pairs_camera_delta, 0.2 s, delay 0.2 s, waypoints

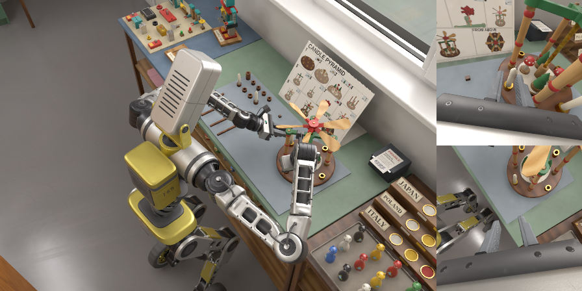R 262 80 1498, -2 28 96, 98 -17 7, 34. L 288 -57 1825, 92 24 31, 0 78 -62, 23. Base. Camera 1508, -4 -62 -78

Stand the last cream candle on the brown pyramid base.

R: position x=-37 y=-45 z=+81 rotation rx=+6.9 ry=+2.5 rz=+2.8 | L: position x=-53 y=-54 z=+42 rotation rx=-0.2 ry=-3.5 rz=-4.5 | base forward=+0 left=+0 turn_left=+0.0
